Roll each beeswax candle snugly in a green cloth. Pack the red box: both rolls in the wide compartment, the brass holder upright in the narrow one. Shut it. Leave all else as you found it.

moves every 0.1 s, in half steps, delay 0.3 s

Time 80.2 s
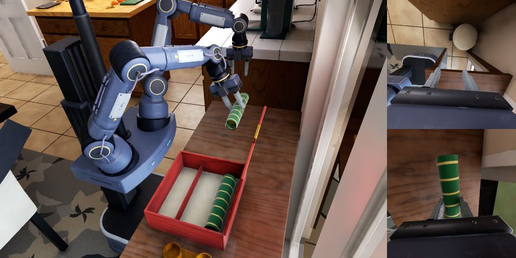C538 R526650459539591485584458466037e442575420 L539651537500600500593500463053e464574554

R455498394501500506500
R454498392501500506500
R455498394501500506500
R457496393501500506500
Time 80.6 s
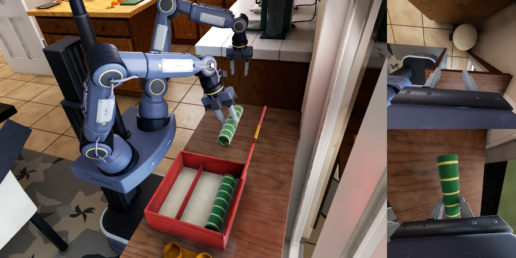C538 R517649436535593487586463466037e430571406 L539651537500600500593500463053e464574554

R455496394501500506500
R455498394501500506500
R455498394501500506500
R457498395501500506500
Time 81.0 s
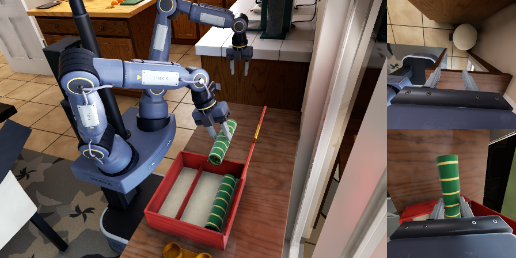C538 R508649414531594488588467466037e417570398 L539651537500600500593500463053e464574554

R457498395503500505500
R460500407503500505500
R471512433501500504500
R483526465
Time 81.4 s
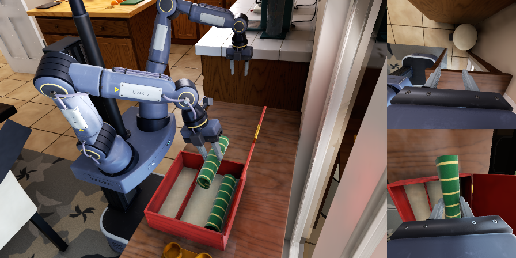C538 R500648394527596490589471465037e409570396 L539651537500600500593500463053e465574554

R493522489
hold
hold
hold
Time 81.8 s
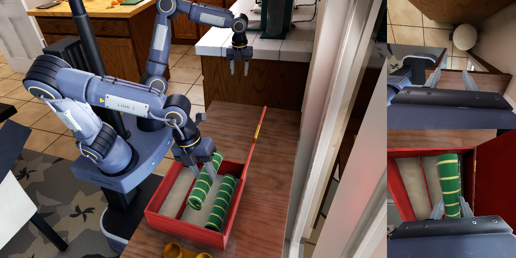C538 R494651380524597491590474465037e406570394 L539651537500600500593500463053e465574554

hold
R499502502
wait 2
R500500502
hold
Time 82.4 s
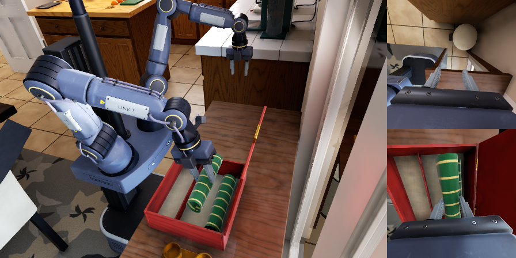C538 R494652379524597491590474465037e406570394 L539651537500600500593500463053e465574554

R498500500
hold
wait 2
R496522501
R494544501
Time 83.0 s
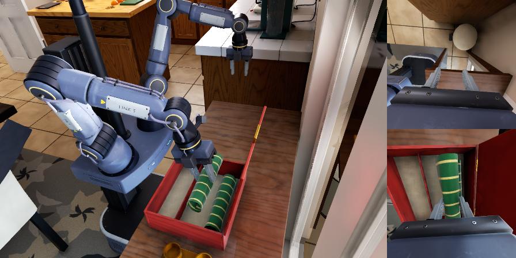C538 R494652380524597491590474465037e406570394 L539651537500600500593500463053e465574554

R494562501
R496566501500500500500
R496562501
R496552501
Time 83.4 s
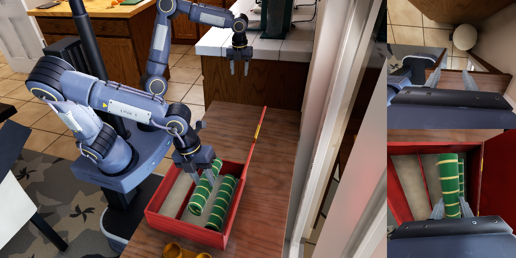C538 R494659380524597491590474465037e409571393 L539651537500600500593500463053e465574554

R492538502
R488526503
R485522506
R487520505500500500513
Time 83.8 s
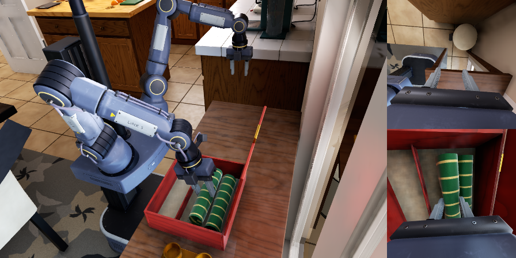C538 R493671380524597491590474465037e413573391 L539651537500600500593500463053e464574554

R491512504
hold
hold
hold
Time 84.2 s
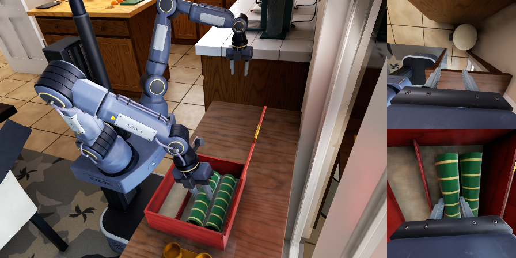C538 R491674381525597491590474465037e413573390 L539651537500600500593500463053e464574554

hold
hold
hold
hold
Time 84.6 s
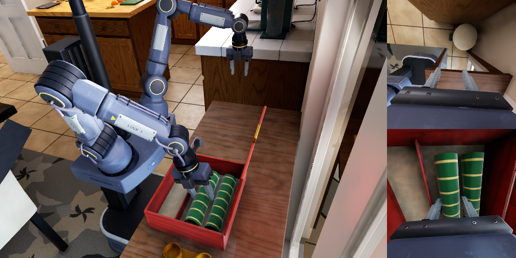C538 R491674381524597491590474465050e414573390 L539651537500600500593500463053e465574554

hold
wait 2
R492482502
R488460503
R490436502
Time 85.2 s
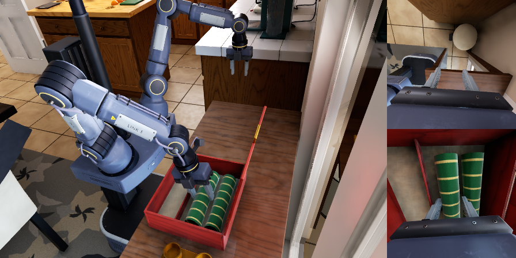C538 R491674381524597491590474465050e414573390 L539651537500600500593500463053e465574554

R494424500500500500529
R494418485501500504500
R491422463501500506500
R484450436504500509500
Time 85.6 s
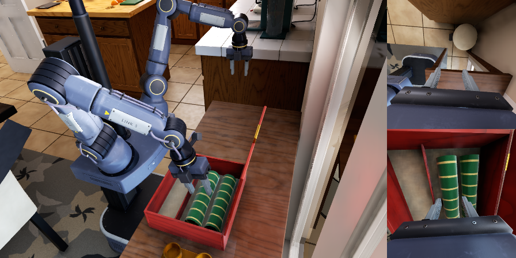C538 R489664381524597491590474465050e406570393 L539651537500600500593500463053e464574554

R481480414505500513500
R477502401506500515500
R477514401506500515500
R478528404503502514500
